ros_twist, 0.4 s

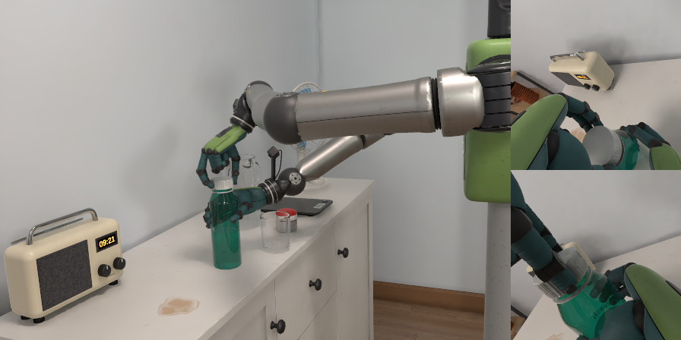R 666 41 126, 5 94 -35, 100 -5 0, 53, tips 15 10 124, 22 77 125, 4 80 125, -12 83 121, -28 102 103. L 666 31 213, 0 -1 -100, -71 -70 1, 43, tips 16 -13 124, 23 -71 125, 7 -71 125, -10 -43 56, -22 -42 51. Camera 18 1201 499, 42 -89 -19, -91 -42 -5

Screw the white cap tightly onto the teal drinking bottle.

right_twist: {linear: {x: 0.000, y: 0.000, z: 0.000}, angular: {x: 0.00, y: 0.00, z: 0.00}}
right_gripper: {position: 0.038}
right_thumb: {thumb_x: 0.000, thumb_y: 0.000, thumb_z: 0.000}
right_index: {index_x: 0.000, index_y: 0.000, index_z: 0.000}
right_middle: {middle_x: 0.000, middle_y: 0.000, middle_z: 0.000}
right_ring: {ring_x: 0.000, ring_y: 0.000, ring_z: 0.000}
right_little: {little_x: 0.000, little_y: 0.000, little_z: 0.000}
left_twist: {linear: {x: 0.004, y: 0.001, z: 0.002}, angular: {x: -0.01, y: -0.03, z: -1.47}}
left_gripper: {position: 0.028}
left_thumb: {thumb_x: 0.000, thumb_y: 0.000, thumb_z: 0.000}
left_index: {index_x: 0.000, index_y: 0.000, index_z: 0.000}
left_middle: {middle_x: 0.000, middle_y: 0.000, middle_z: 0.000}
left_ring: {ring_x: 0.000, ring_y: 0.000, ring_z: 0.000}
left_little: {little_x: 0.000, little_y: 0.000, little_z: 0.000}
